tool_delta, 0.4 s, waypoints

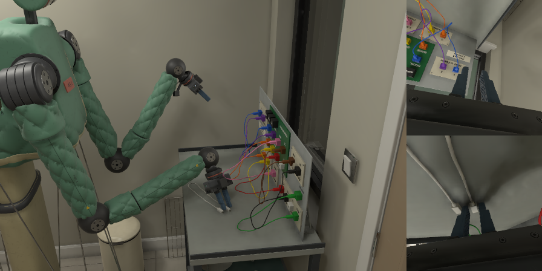R 75 966 1337, 33 84 -44, 79 0 61, 19. L 1 647 1746, 64 74 21, -31 0 95, 24. Base. Camera 983, -1 44 90, 100 2 0

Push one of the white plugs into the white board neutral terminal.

R500500500500500500482 L500500500 B500500500
